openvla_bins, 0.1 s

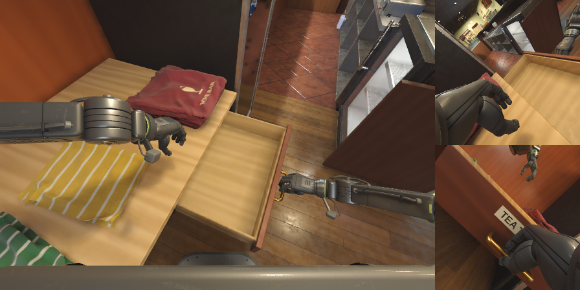R 249 169 688, -40 38 84, -84 -52 -17, 2, tips 13 32 104, 18 47 106, 0 47 106, -12 49 103, -25 46 93. L -114 5 486, 0 58 82, -56 68 -48, 29, tips 12 -18 104, 17 -60 105, 3 -60 105, -11 -60 102, -23 -62 92. Base. Head 0 54. Camera 1328, 0 -58 -82

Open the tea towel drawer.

129 129 127 128 128 128 0 128 128 128 128 128 128 128 128 128 128 128 128 128 128 128 128 128 128 128 128 128 92 128 128 128 128 128 128 128 128 128 128 128 128 128 128 128 128 128 128 128 128
